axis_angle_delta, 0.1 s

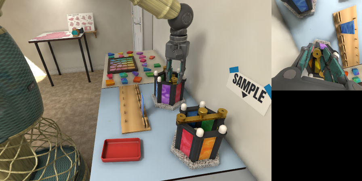R 866 -125 174, 0 0 -100, -83 56 0, 34. Camera 650 -689 480, 7 84 -53, 99 -11 -5

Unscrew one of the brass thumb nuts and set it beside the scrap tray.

position: 0.0 0.0 0.0; rotation: -0.02 -0.01 -1.00 29.5
